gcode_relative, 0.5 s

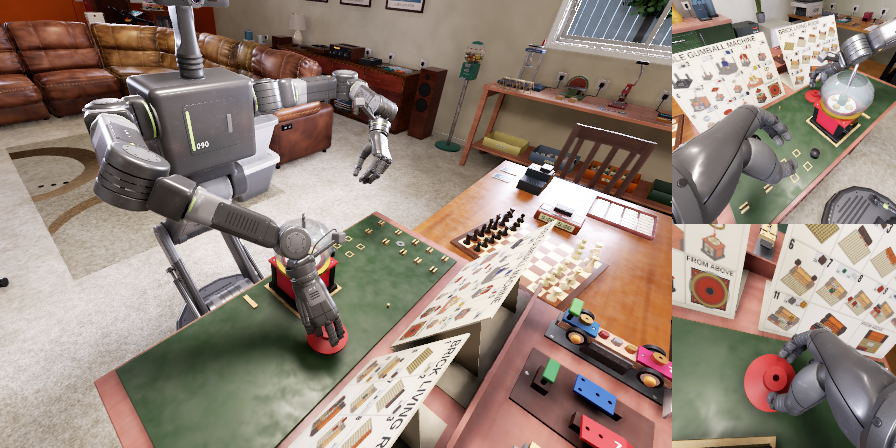R 630 -73 63, 0 20 -98, 94 -32 -6, 54, tips 15 12 124, 23 81 125, 6 81 125, -10 40 66, -21 39 60. L 412 273 242, -18 -52 -84, -94 34 0, 27, tips 15 -26 125, 23 -68 125, 6 -68 125, -10 -40 66, -21 -39 59. Base. Camera 918 -409 680, -53 61 -59, 72 69 7

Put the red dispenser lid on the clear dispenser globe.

T1 G91 G1 X-0.5 Y0.1 Z-15.7 A-0.1 B0.1 C5.1 S40.3
T1 M100 (thumb) 0.6 4.4 0.0
T1 M100 (index) 0.0 -1.8 0.0
T1 M100 (middle) 0.0 -2.6 -0.5
T2 G91 G1 X0.0 Y0.0 Z0.0 A0.0 B0.0 C0.0 S26.8
